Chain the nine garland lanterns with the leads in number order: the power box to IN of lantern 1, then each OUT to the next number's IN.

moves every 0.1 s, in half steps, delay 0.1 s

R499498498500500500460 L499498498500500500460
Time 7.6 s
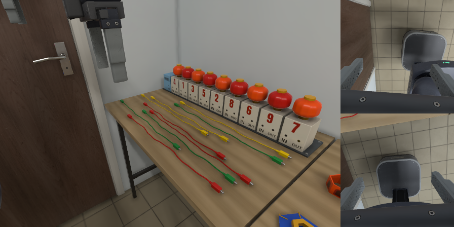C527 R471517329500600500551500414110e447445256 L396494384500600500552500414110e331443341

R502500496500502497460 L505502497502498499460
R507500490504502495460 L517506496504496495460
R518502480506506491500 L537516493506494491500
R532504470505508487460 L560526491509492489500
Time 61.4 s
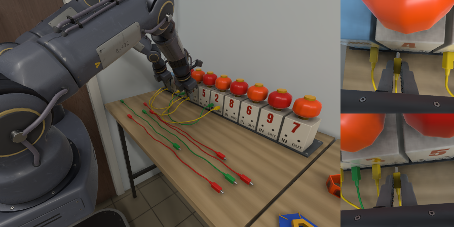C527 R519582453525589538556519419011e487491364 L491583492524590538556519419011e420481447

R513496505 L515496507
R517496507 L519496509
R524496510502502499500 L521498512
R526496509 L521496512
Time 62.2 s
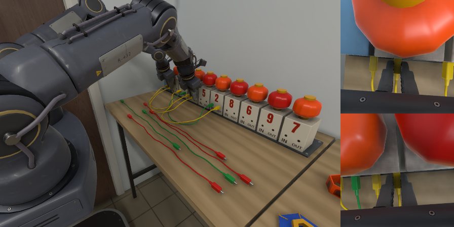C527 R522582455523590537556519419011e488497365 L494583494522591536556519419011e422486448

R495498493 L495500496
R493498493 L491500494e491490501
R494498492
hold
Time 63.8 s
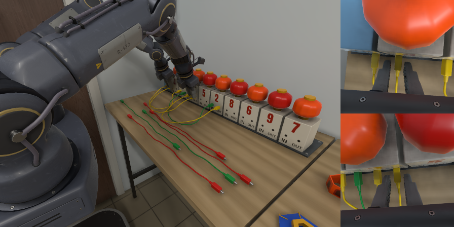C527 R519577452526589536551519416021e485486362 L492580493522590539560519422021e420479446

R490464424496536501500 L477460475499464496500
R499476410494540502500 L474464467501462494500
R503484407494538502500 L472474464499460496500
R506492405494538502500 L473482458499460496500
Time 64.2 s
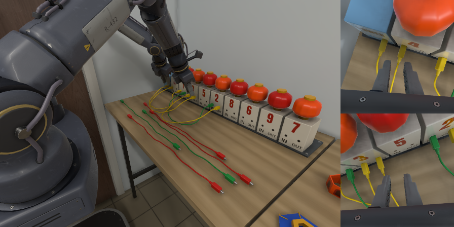C527 R518571436533591525528516405021e479472358 L487572487515589543579516440021e421471439

R507496404494538499500 L470488455499460496500
R510500404493540500500 L469492453501462494500
R510500404494540502500 L469494453501460494500
R511504406494540502500 L470498455499460496500e507488478
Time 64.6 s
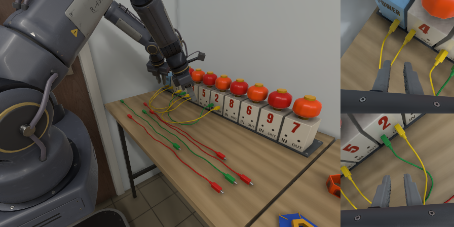C527 R520570417538592511501512401021e475465353 L481570479505589546593513465021e423466432

R511506406493538500500 L470504455499460496500
R513508407493538500500 L470506455498462494500
R514508406496540501500 L470508455498462494500
R514510409496538501500e508494487 L470510458499462496500
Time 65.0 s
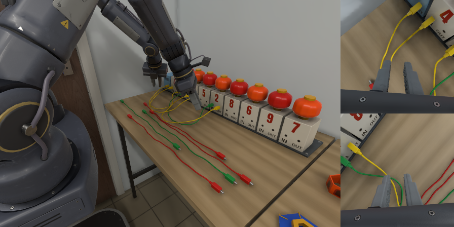C527 R523572397539592497473508404021e473461350 L475571469496589545599508492021e424463427

R515512408494538502500 L470514458499460496500
R515516408493538500500 L470518458499460496500
R515520408493540500500 L471522459499462496500
R516522412496540501500 L472526464499462496500
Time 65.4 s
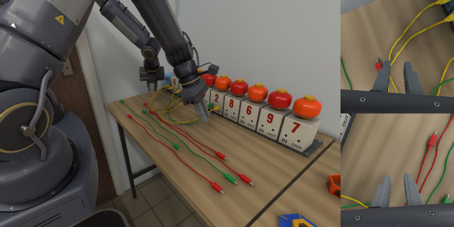C527 R526574381536592485451505413021e474460348 L470574462487589543598506517021e426463424

R517524417496538501500 L473528473501462494500
R514526434494538502500 L477528482501462494500
R510526449494536502500 L483526490499464496500
R508522467496530501500 L489518498499470496500
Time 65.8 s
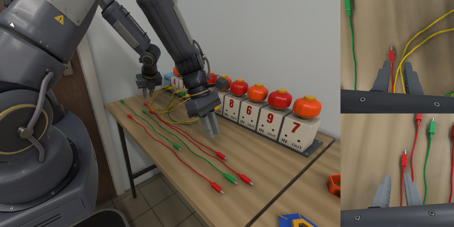C527 R529579364529591472428502430021e478463348 L465580456479590539590502543021e430465422

R506516481497520500500 L493512500499478496500
R501508492497510500500 L497504500
hold
L499498498500500500500
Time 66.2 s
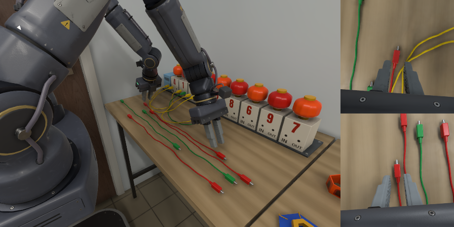C527 R531583360524591465418500443021e481467351 L463583456476591535582500557021e432467423

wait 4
R497498500 L497500500
hold
hold
hold
R503510493502502499500 L494504502500506500500
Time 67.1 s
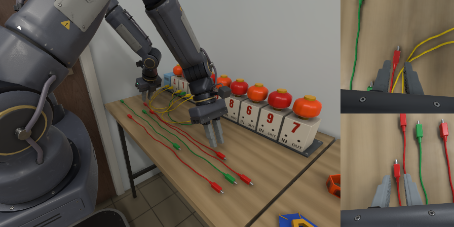C527 R530583360524591465418499443021e480467351 L463583456476591535582500557021e432467423

R506520488502504499500 L490508503500510500500
R507526485 L487516507500512500500
R506522488500502500500 L490522510500510500500
R505518489 L491526511e506518515
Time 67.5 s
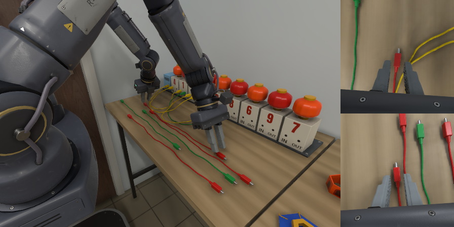C527 R532588358523591465417500444021e482469352 L461587457478591536586500551021e432468423

R504516492500502500479 L493524510500502500479
R502510496 L495514506
L497506502
hold
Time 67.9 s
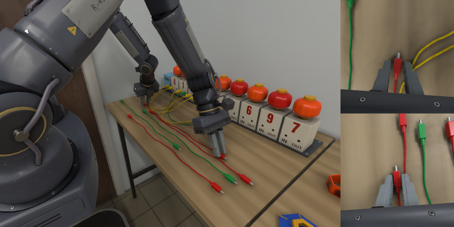C527 R533590357523591465417500445011e484471353 L460590459478591536586500550012e433470425

hold
R499500498
R499496498 L499496498
R499476498500498500500 L499476498
R497452500500496500500e491468474 L499452498500502500500
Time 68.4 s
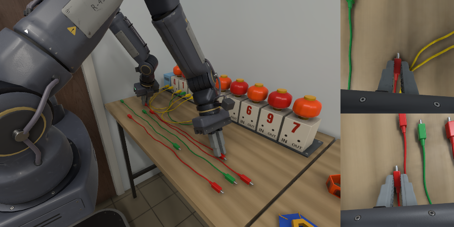C527 R533590357523591465417500445011e484471352 L460590459478591536586500551011e433470425

R489428513502486499500e480452465 L499428498501512502500
R483420527504476499500 L501420502501522502500
R477426551504468499500 L508424504501532504500
R478444565502464499500 L515444511501534504500
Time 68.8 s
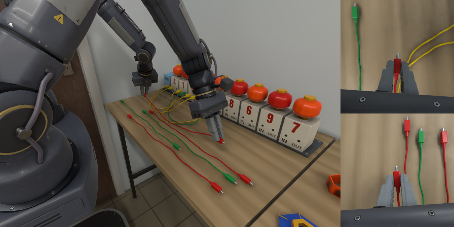C527 R530574362528591471426502433011e477459344 L461574459483590539593501538011e423460423

R483464576502462499500 L524466517501536504500
R487478585504460499500 L531478522501538504500
R492492585504460499500 L535490524501536504500
R491498587504460499500 L536496526502536503500
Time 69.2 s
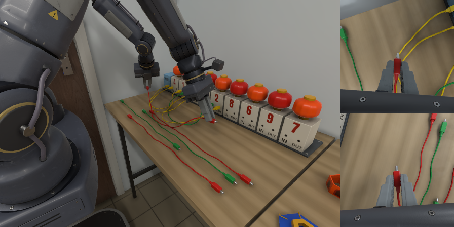C527 R527569379536592482448503415011e474458346 L467569464491590543599505512011e421459424

R493500586506462498500 L536500523502536503500
R493498586506462498500 L536498523502538503500
R493498586504460499500 L536498523500538503500
R491498587504460499500 L536498526500536503500
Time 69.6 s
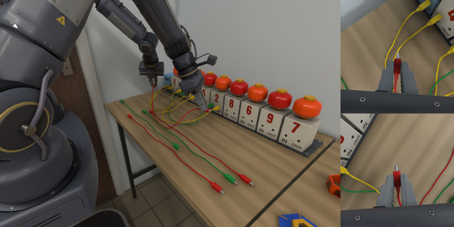C527 R525569398540592495474506404011e474462350 L475569469500589545599507485011e421461427

R492500585504462499500 L536500526502536503500
R493498586506462501500 L537498525502536503500
R493500586506462501500 L536498523502536503500
R493502586506460498500 L535502524501536504500e496524532
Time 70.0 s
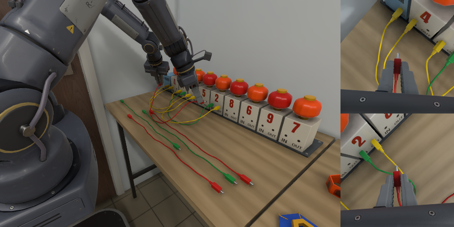C527 R524569416539592509501509400011e476467354 L483569475509589545591510461011e421464431

R492510585506460498500 L536510523501538504500
R492518585506460498500 L535520524500538503500
R494532578504462499500 L534532520501536502500
R496540570504460499500e537562520 L531540520502536503500
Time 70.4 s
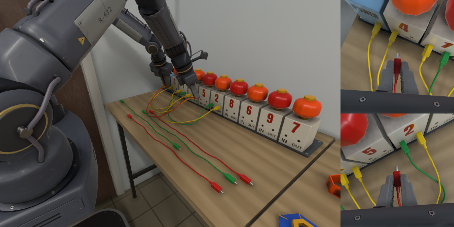C527 R523573434535591522529512405011e480475359 L490573480518589541578512438011e421471438

R500542554504460499500 L526542516502536503500
R504534537506464498500 L518536512500534503500
R504524519504470499500 L512524506500528503500
R503514508504480499500 L507514503501520502500
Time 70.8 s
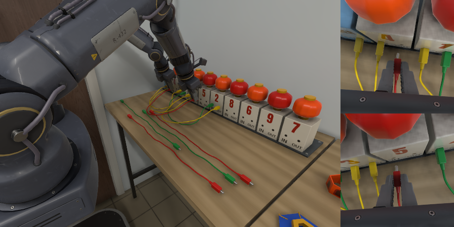C527 R523580443529590532551514415011e486483360 L494581483525590536562514423011e422477443

R502506499503490500500
L499500498
L499498498
R499498498500500500500 L499498498500500500500
hold
